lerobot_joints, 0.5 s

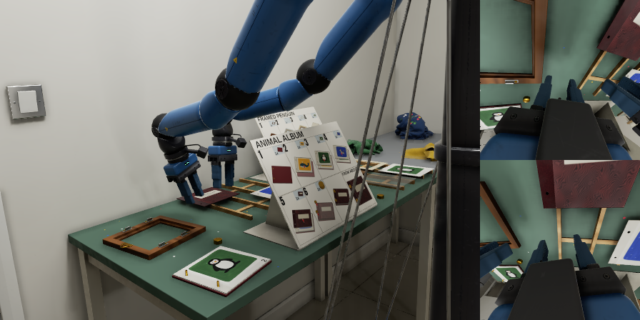R joints -14 34 43 10 -80 8, 587 -48 92, -8 15 -99, 7 -99 -15, 53. L joints -7 32 46 16 -83 7, 577 93 90, -12 -27 -95, 6 -96 27, 33. Torso joints 830. Base. Camera -246 857 433, 63 -75 -21, -77 -63 -5
{"right_j1.pos": -13.9, "right_j2.pos": 34.4, "right_j3.pos": 43.3, "right_j4.pos": 9.7, "right_j5.pos": -79.9, "right_j6.pos": 7.9, "right_grip.pos": 56, "left_j1.pos": -7.4, "left_j2.pos": 32.2, "left_j3.pos": 45.7, "left_j4.pos": 16.3, "left_j5.pos": -83.4, "left_j6.pos": 7.4, "left_grip.pos": 35, "t1.pos": 830.3, "forward.pos": 0.0, "left.pos": 0.0, "turn_left.pos": 0.0}

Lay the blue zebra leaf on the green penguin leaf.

{"right_j1.pos": -14.1, "right_j2.pos": 34.3, "right_j3.pos": 43.7, "right_j4.pos": 9.7, "right_j5.pos": -80.1, "right_j6.pos": 8.2, "right_grip.pos": 56, "left_j1.pos": -7.3, "left_j2.pos": 32.0, "left_j3.pos": 46.2, "left_j4.pos": 16.3, "left_j5.pos": -83.6, "left_j6.pos": 7.2, "left_grip.pos": 35, "t1.pos": 830.3, "forward.pos": -15.8, "left.pos": -111.9, "turn_left.pos": -7.8}
